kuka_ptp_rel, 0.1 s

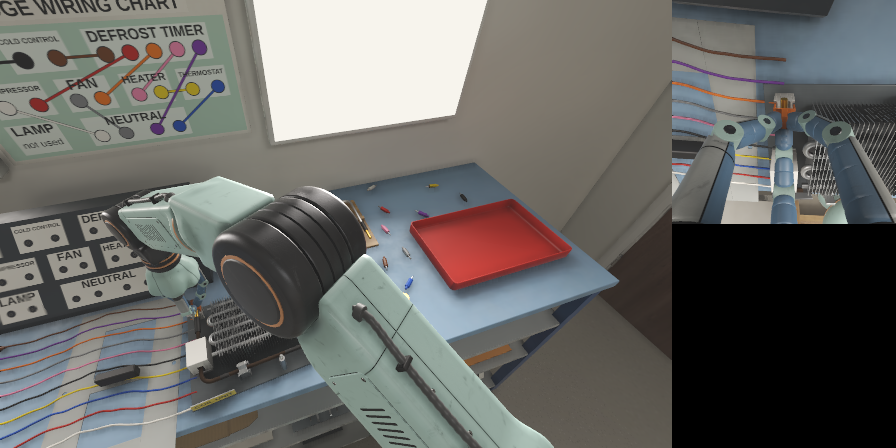R joints -37 42 66 -7 63 155, 481 378 61, 0 1 -100, -43 -90 -1, 1, tips 0 -9 146, 7 5 146, -6 4 145. Torso joints 210. Base. Camera 55 185 633, 69 -22 -69, -30 -95 0

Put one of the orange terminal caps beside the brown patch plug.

PTP_REL {A1 -0.04, A2 -0.32, A3 -0.23, A4 0.02, A5 0.56, A6 -0.02}
GRIP(10.7)
SET_thumb({thumb_x 0.0, thumb_y -2.0, thumb_z 1.0})
SET_index({index_x 2.0, index_y 1.0, index_z 3.0})
SET_middle({middle_x -2.0, middle_y 2.0, middle_z 2.0})
